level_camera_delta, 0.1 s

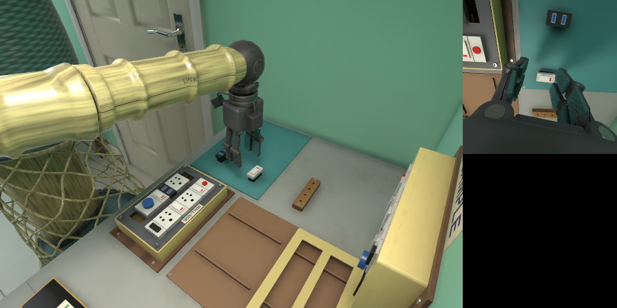R 13 450 549, -1 100 0, 77 1 63, 50. Camera 1321, -2 64 77, 100 4 0

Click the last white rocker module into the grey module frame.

R518516505499482499500
